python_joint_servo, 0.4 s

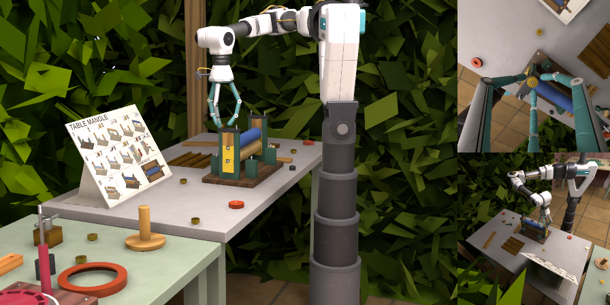R joints 89 75 -97 123 -95 83 -24, 364 -284 216, 0 0 -100, -30 -95 0, 36, tips 0 -25 200, 21 12 200, -21 12 199. Torso joints 474. Base. Camera 300 1874 634, 2 -97 -24, -100 -2 -1
arm.servo_j([1.546, 1.302, -1.696, 2.140, -1.662, 1.449, -0.424])
arm.gripper.move(0.036)
arm.move_thumb(0.000, -0.025, 0.200)
arm.move_index(0.021, 0.012, 0.200)
arm.move_middle(-0.021, 0.012, 0.199)
torso.move(0.474)
base.move(0.000, 0.000, 0.000)

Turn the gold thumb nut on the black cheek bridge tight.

arm.servo_j([1.541, 1.302, -1.698, 2.139, -1.666, 1.444, -0.415])
arm.gripper.move(0.032)
arm.move_thumb(0.000, -0.021, 0.200)
arm.move_index(0.018, 0.010, 0.200)
arm.move_middle(-0.019, 0.012, 0.200)
